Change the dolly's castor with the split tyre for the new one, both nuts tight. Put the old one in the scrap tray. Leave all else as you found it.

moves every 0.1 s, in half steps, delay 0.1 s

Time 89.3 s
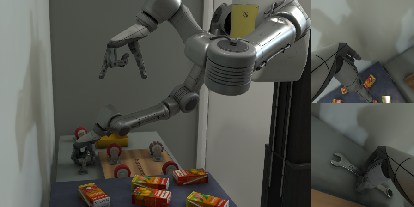C514 R432661632499600501401500489003t518537622i518566623m507547576r489544568e536598673 L480548531500600500598500520073t509510633i516390635m507453580r489457572e545531463

Rt500504499m500500497r500500497
hold
Rt500504499m500500497r500501498
R503500503
R503498503
R503494503
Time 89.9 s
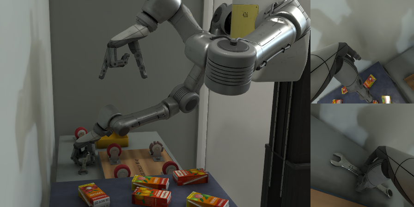C514 R432661632500600501401500489003t518537622i519566623m507547571r489544564e536598673 L480548531500600500598500520073t509510633i516390635m507453580r489457572e545531463

R503488503
R502482501
R503478500t500504499i500496499m500501500r500501499
R503476500t500505499i500495499m500501499r500501498
R500476500t500505498m500501498
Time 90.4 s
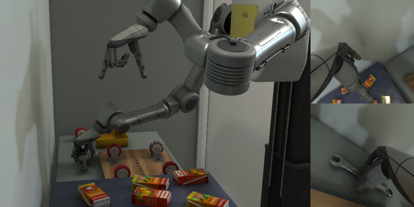C514 R432657632500600501401500489002t518538622i519566623m507548571r489545563e536598674 L480548531500600500598500520073t509510633i516390635m507453580r489457572e545531463

R500480500t500505499i501494498m500501497r500501498
R502484501t500505498
Rt500505499i501493497
hold
hold
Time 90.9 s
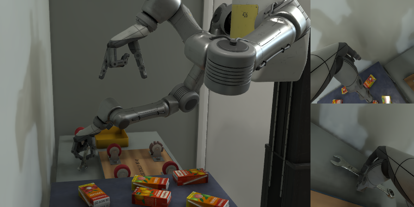C514 R432654632500600501401500489002t518539622i518565624m507549568r489546561e536597675 L480548531500600500598500520073t509510633i516390635m507453580r489457572e545531463

R504492498499494502500t500505498r500500499
R507486498499486502500t500506498
R513482497500476500500t499506498
R518478494500468500500t499505498
R521476494499462502500t499505498
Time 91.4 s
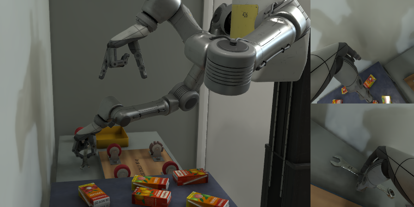C514 R434651631499600501403499476002t518539622i518565624m507549568r489546560e536596681 L480548531500600500598500520073t509510633i516390635m507453580r489457572e545531463

R521476494499460502500t499505498
R522476495498458499500t499505499
R522476492498458499500t499505499
R522478492498458499500t499505499
R522480492498458499500t499506498
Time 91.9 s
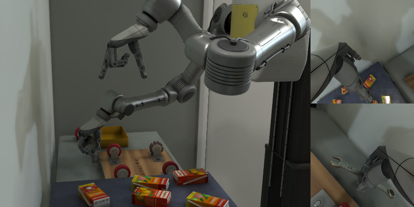C514 R439646629498600500416499445002t518538623i518565624m507549568r489546560e533590693 L480548531500600500598500520073t509510633i516390635m507453580r489457572e545531463

R522480492497458500500t499506498
R521480494497460500500t499506498
R521480494498460499500t499506498
R522480492498458499500t499506498
R522480492498458499500t499506498
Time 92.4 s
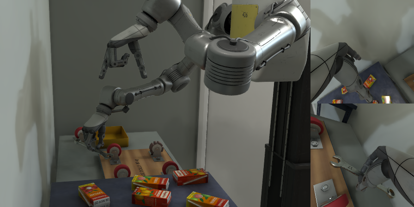C514 R444641627498600499443498418002t518538623i518565624m507549568r489546560e527580703 L480548532500600500598500520073t509510633i516390635m507453580r489457572e545531463

R522480492498458499500t499506498
R522482492498458499500t499505498
R520480491498458499500t499505498
R522482492498460499500t499505498
R521482494498460499500t499505498
